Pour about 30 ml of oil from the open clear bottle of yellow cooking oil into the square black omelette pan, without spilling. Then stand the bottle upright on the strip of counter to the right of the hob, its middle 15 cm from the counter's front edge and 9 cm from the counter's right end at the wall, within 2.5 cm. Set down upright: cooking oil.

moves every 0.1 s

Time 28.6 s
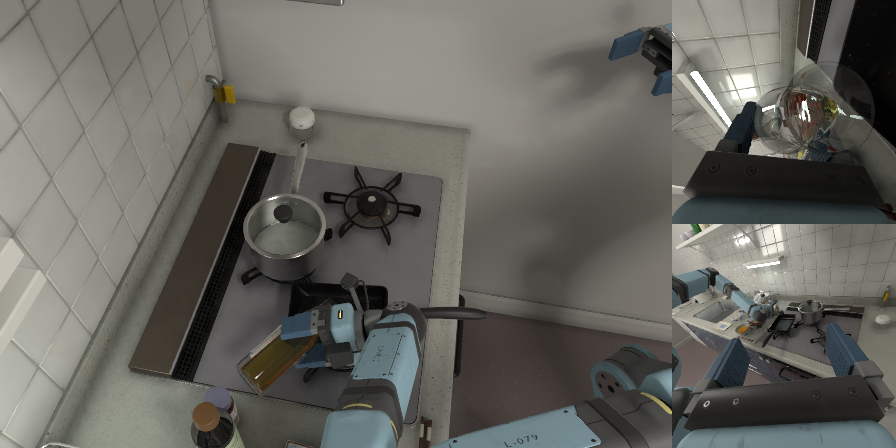C552 R620645441407507465465504594094e724720443 L478713354403524497524594476063e500645276

L500495501497500504500
L501496501497500503500
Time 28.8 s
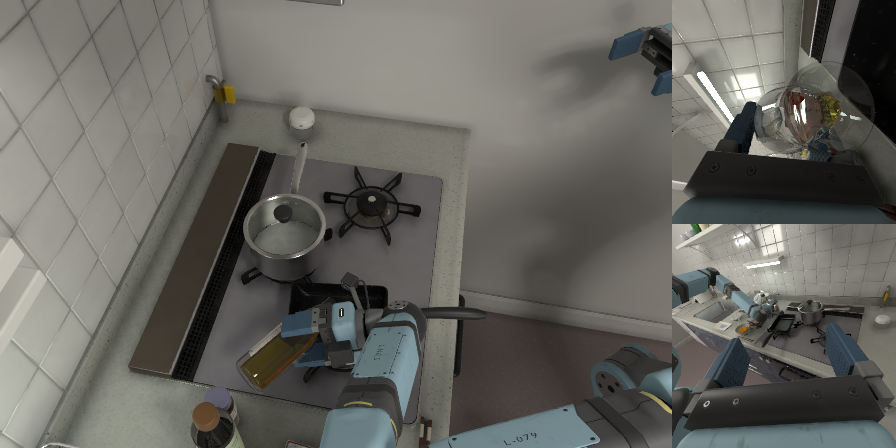C552 R620645441407507465465504594094e724720443 L479712354402522497522594474063e500646276

L501497500498500502500
hold
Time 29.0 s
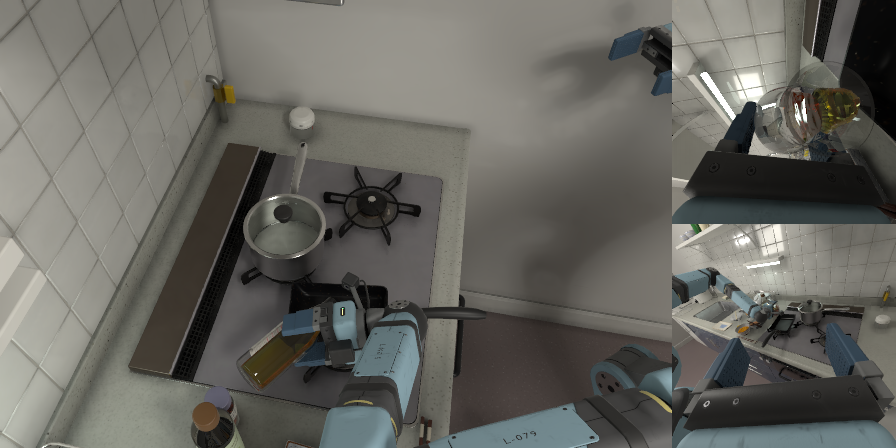C552 R620645441407507465465504594094e724720443 L479712354402521496521594473063e500646277

hold
hold
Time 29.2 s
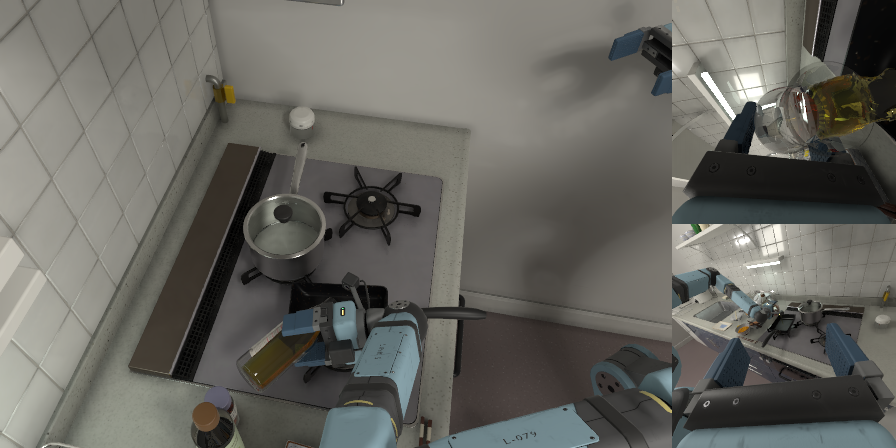C552 R620645441407507465465504594094e724720443 L479712354402521496521594473063e500646277

L500500500
hold
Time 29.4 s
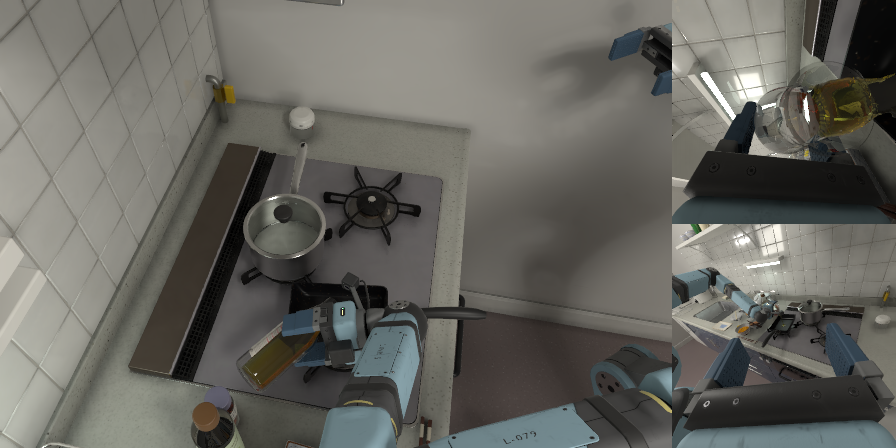C552 R620645441407507465465504594094e724720443 L479712354402521496521594473063e500646277

hold
hold
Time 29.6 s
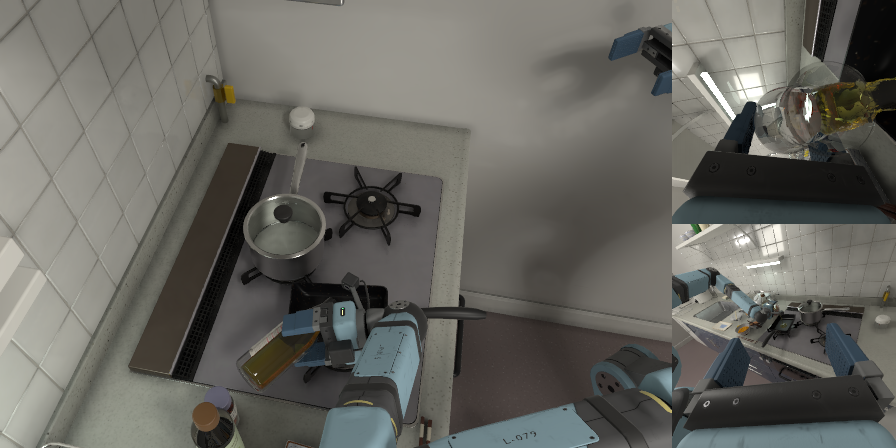C552 R620645441407507465465504594094e724720443 L479712354402521496521594473063e500646277

hold
hold
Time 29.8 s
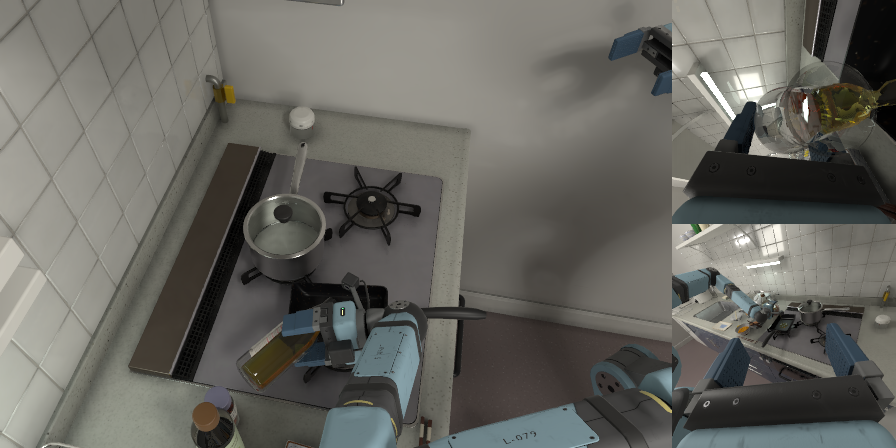C552 R620645441407507465465504594094e724720443 L479712354402521496521594473063e500646277

hold
hold
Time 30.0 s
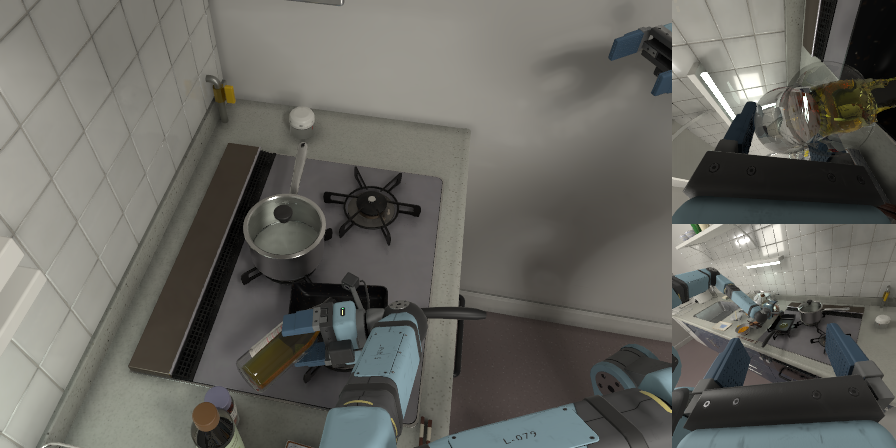C552 R620645441407507465465504594094e724720443 L479712354402521496521594473063e500646277

hold
hold
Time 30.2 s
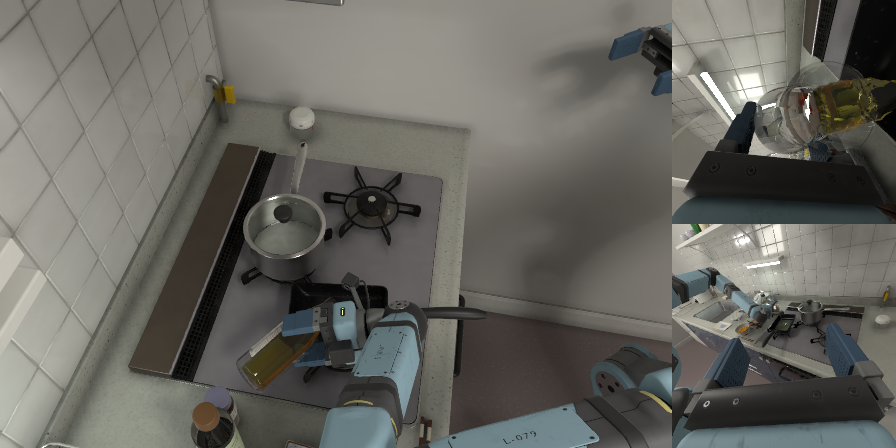C552 R620645441407507465465504594094e724720443 L479712354402521496521594473063e500646277

hold
hold
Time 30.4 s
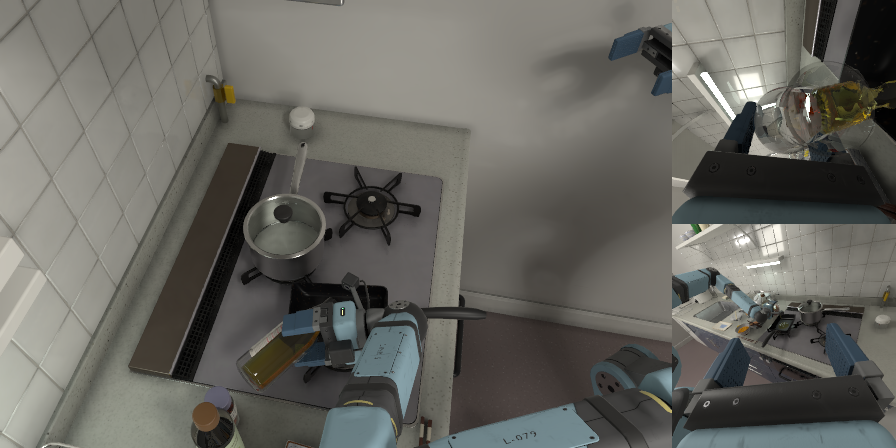C552 R620645441407507465465504594094e724720443 L479712354402521496521594473063e500646277

hold
hold
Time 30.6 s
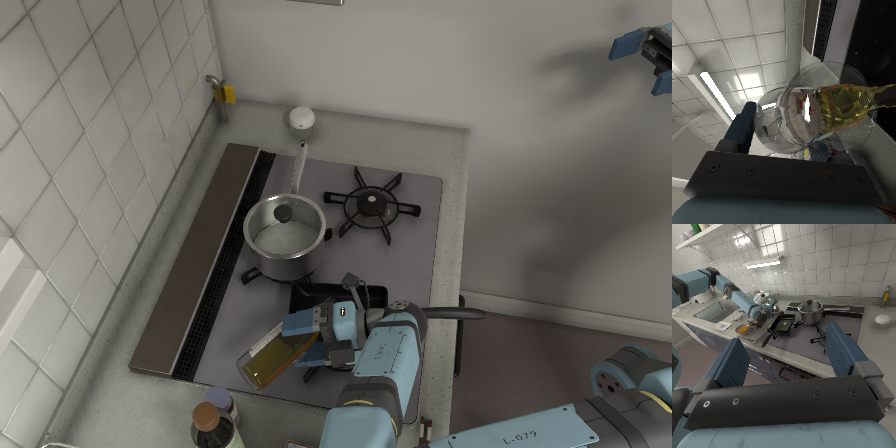C552 R620645441407507465465504594094e724720443 L479712354402521496521594473063e500646277

hold
hold
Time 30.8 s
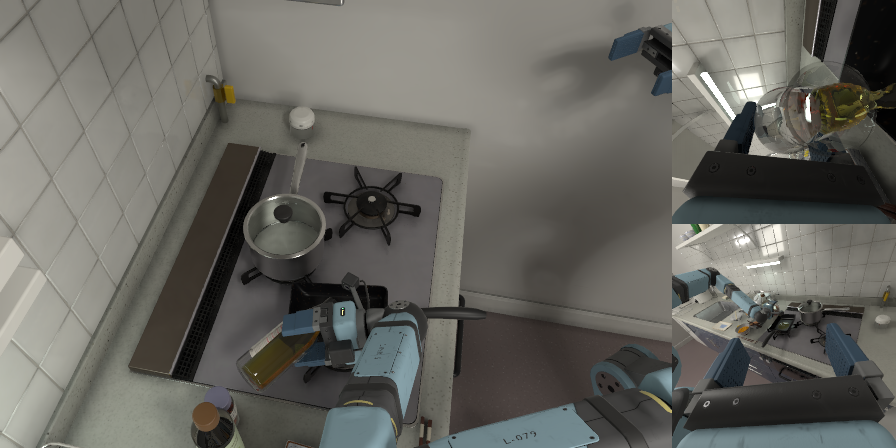C552 R620645441407507465465504594094e724720443 L479712354402521496521594473063e500646277

hold
hold
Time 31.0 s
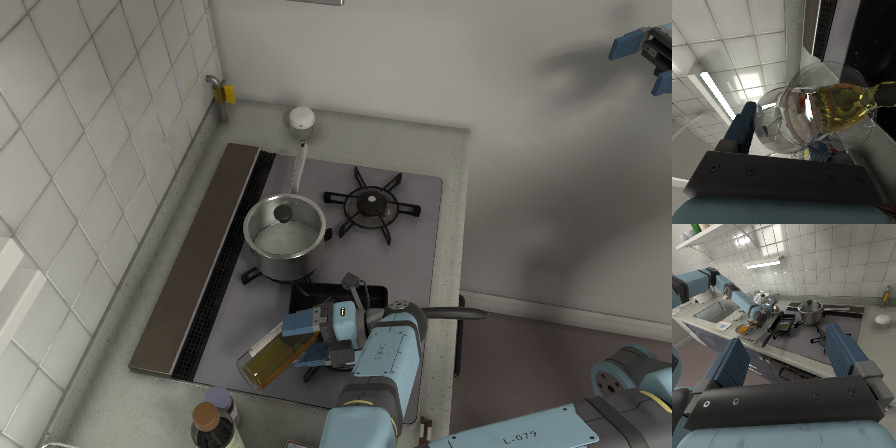C552 R620645441407507465465504594094e724720443 L479712354402521496521594473063e500646277

hold
hold
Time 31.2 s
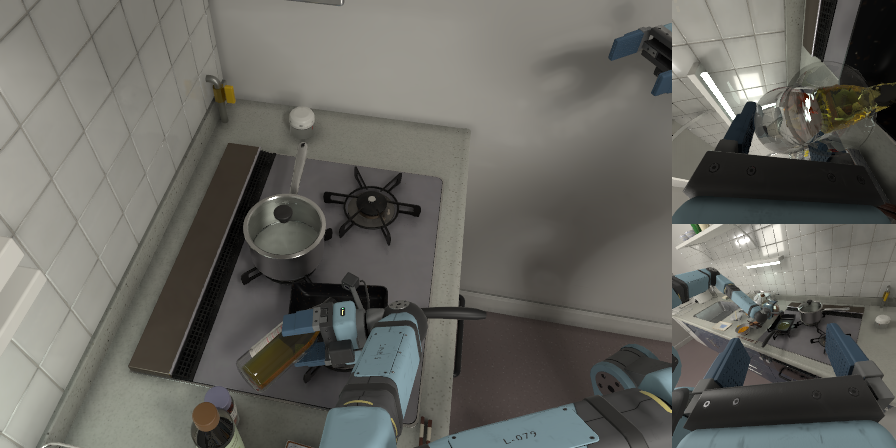C552 R620645441407507465465504594094e724720443 L479712354402521496521594473063e500646277

hold
hold
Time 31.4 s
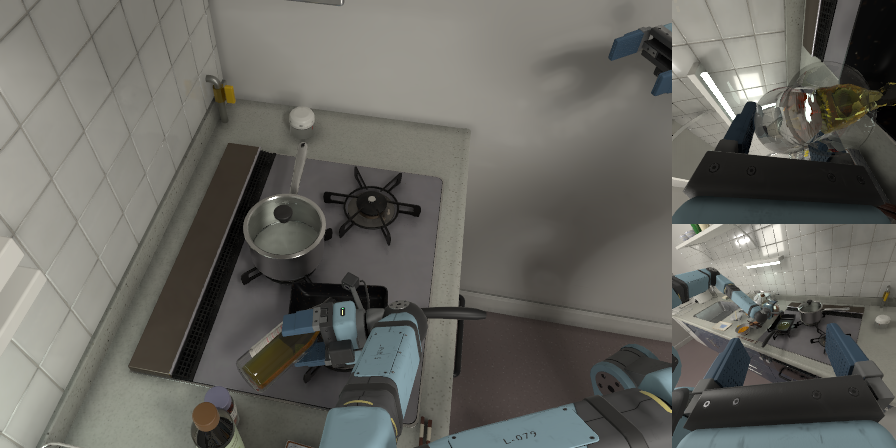C552 R620645441407507465465504594094e724720443 L479712354402521496521594473063e500646277

hold
hold
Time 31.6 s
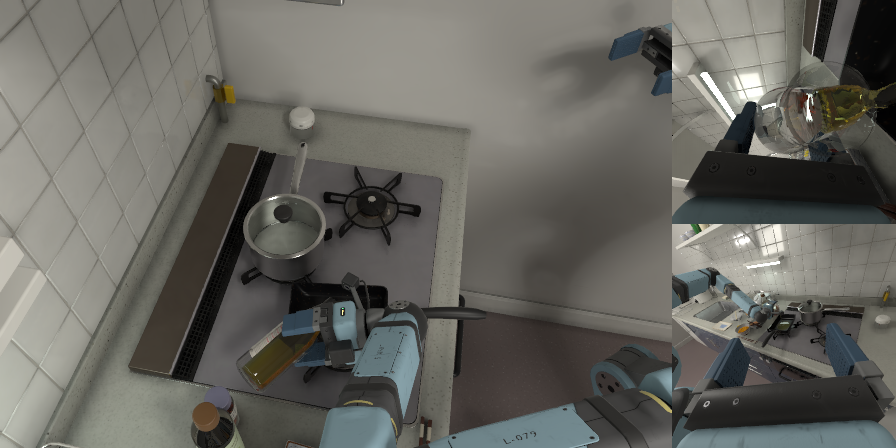C552 R620645441407507465465504594094e724720443 L479712354402521496521594473063e500646277

hold
hold
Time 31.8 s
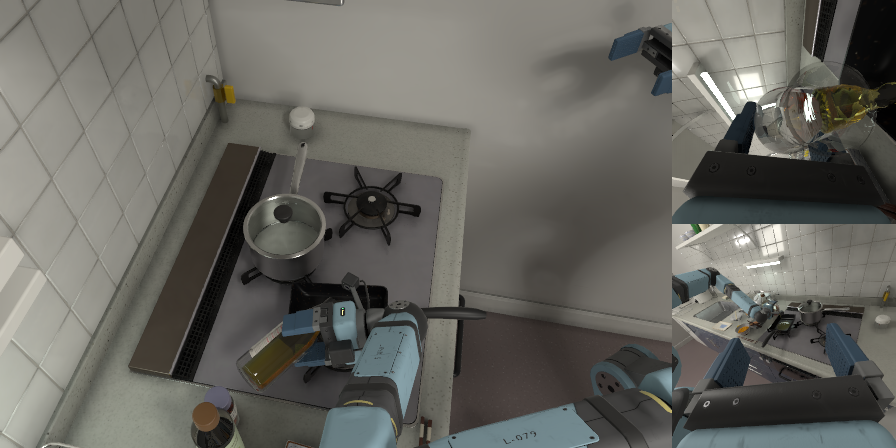C552 R620645441407507465465504594094e724720443 L479712354402521496521594473063e500646277

hold
hold
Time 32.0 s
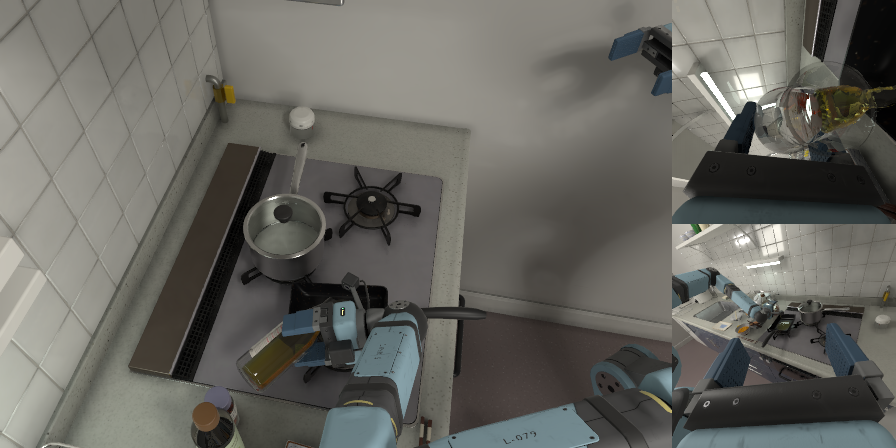C552 R620645441407507465465504594094e724720443 L479712354402521496521594473063e500646277

hold
hold
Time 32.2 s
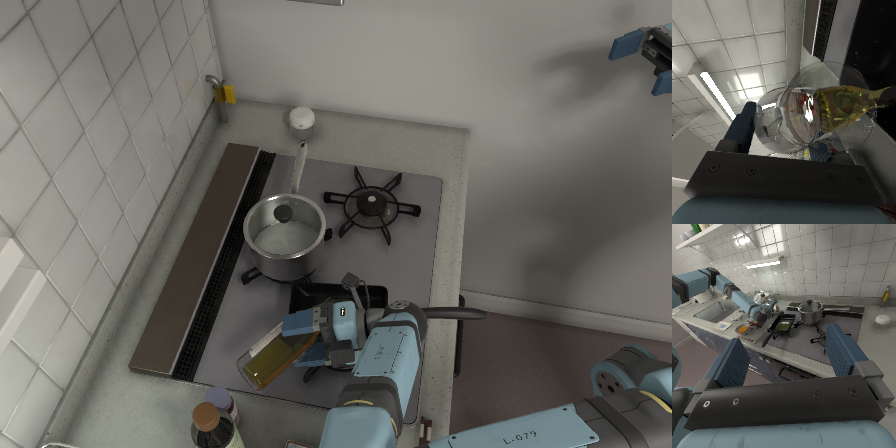C552 R620645441407507465465504594094e724720443 L479712354402521496521594473063e500646277

hold
hold
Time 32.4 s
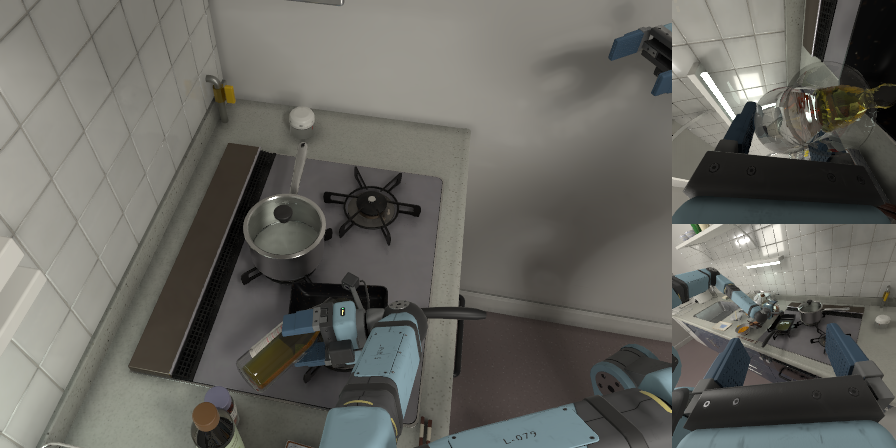C552 R620645441407507465465504594094e724720443 L479712354402521496521594473063e500646277

hold
L500501500501500498500
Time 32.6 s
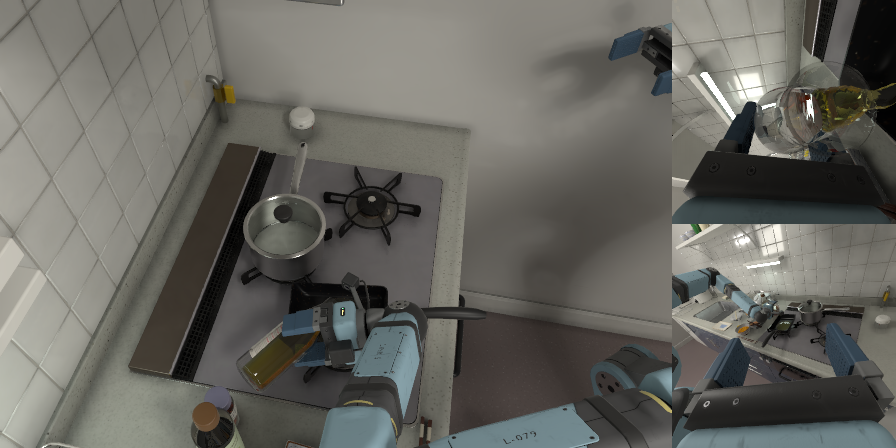C552 R620645441407507465465504594094e724720443 L479712354402521496521594473063e500646277

L500502500504500496500
L500503499508500493500
